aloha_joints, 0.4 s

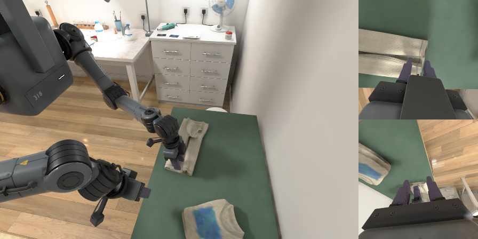R joints 107 60 -112 103 -58 14 56, 527 -277 151, 19 36 -91, -97 19 -12, 44. L joints 43 -20 -27 57 0 -93 26, 615 -85 45, 21 -3 -98, -13 -99 0, 33. Torso joints 425. Base. Camera 708 -520 715, -14 71 -69, 98 19 -1
[0.747, -0.344, -0.474, 1.001, 0.000, -1.616, 0.452, 0.35, 1.871, 1.050, -1.961, 1.803, -1.012, 0.248, 0.971, 0.47, 0.425, 0.000, 0.000, 0.000]

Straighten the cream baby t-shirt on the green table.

[0.763, -0.355, -0.448, 0.913, -0.003, -1.572, 0.442, 0.38, 1.871, 1.050, -1.961, 1.802, -1.012, 0.249, 0.971, 0.47, 0.425, 0.000, 0.000, 0.000]
